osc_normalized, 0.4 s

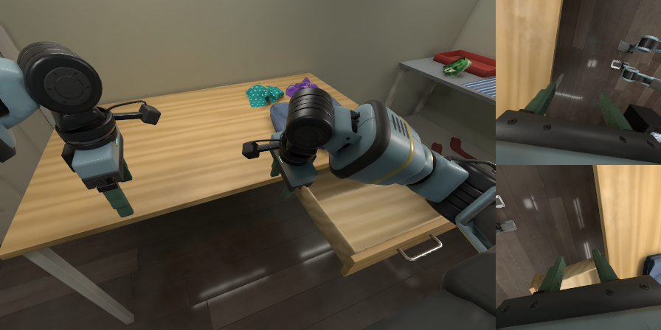R 505 -220 902, 26 0 -97, 97 -1 26, 50. L 530 91 971, 0 1 -100, -100 -3 0, 77. Base. Head -20 43. Camera 202 -28 1286, 69 -25 -68, -34 -94 0

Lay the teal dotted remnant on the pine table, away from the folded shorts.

[0.000, 0.000, 0.000, 0.000, 0.000, 0.000, 0.10, 0.000, 0.000, 0.000, 0.000, 0.000, 0.000, -0.41, 0.121, 0.004, 0.000, 0.000, 0.000]
